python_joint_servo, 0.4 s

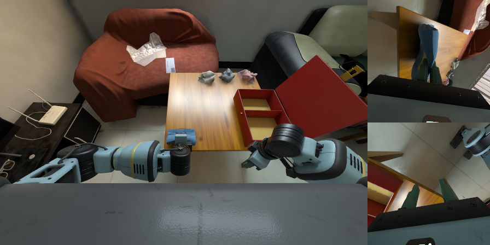R joints 46 56 -36 133 53 -99 9, 344 -279 696, 0 1 -100, -71 70 1, 50. L joints 77 17 -92 109 -1 -91 2, 459 10 660, 70 -1 -71, 71 0 70, 7. Torso joints 332. Base. Head 0 58. Camera 207 0 1217, 53 0 -85, 0 -100 0
right.servo_j([0.795, 0.972, -0.629, 2.314, 0.929, -1.722, 0.164])
right.gripper.move(0.050)
left.servo_j([1.336, 0.293, -1.600, 1.895, -0.013, -1.595, 0.027])
left.gripper.move(0.007)
torso.move(0.332)
base.move(0.000, 0.000, 0.000)
head.move(-0.001, 1.014)

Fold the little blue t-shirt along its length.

left.servo_j([1.399, 0.287, -1.454, 1.875, 0.293, -1.612, -0.104])
